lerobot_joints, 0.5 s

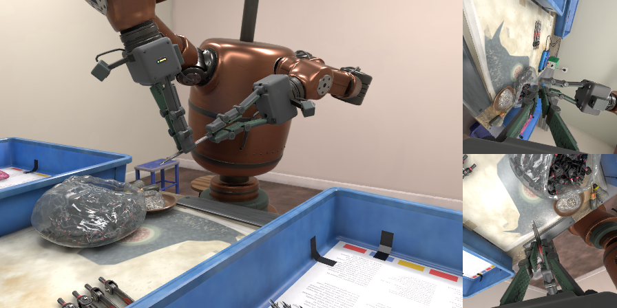R joints -43 127 42 75 145 -80 88, 566 -545 173, 2 38 -92, -100 6 0, 12. L joints 93 2 -62 70 92 -32 71, 571 -471 186, -6 -93 -37, -3 -37 93, 10. Torso joints 235. Camera 1136 -856 289, -79 58 -21, 59 81 1
{"right_j1.pos": -43.3, "right_j2.pos": 126.8, "right_j3.pos": 41.6, "right_j4.pos": 75.2, "right_j5.pos": 144.6, "right_j6.pos": -80.1, "right_j7.pos": 88.4, "right_grip.pos": 9, "left_j1.pos": 93.4, "left_j2.pos": 1.5, "left_j3.pos": -62.1, "left_j4.pos": 69.9, "left_j5.pos": 92.4, "left_j6.pos": -31.7, "left_j7.pos": 70.5, "left_grip.pos": 7, "t1.pos": 234.6}

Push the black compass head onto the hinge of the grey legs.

{"right_j1.pos": -43.3, "right_j2.pos": 126.8, "right_j3.pos": 41.7, "right_j4.pos": 75.1, "right_j5.pos": 144.7, "right_j6.pos": -80.1, "right_j7.pos": 88.5, "right_grip.pos": 0, "left_j1.pos": 93.4, "left_j2.pos": 1.6, "left_j3.pos": -62.2, "left_j4.pos": 70.1, "left_j5.pos": 92.2, "left_j6.pos": -31.6, "left_j7.pos": 70.9, "left_grip.pos": 26, "t1.pos": 234.6}
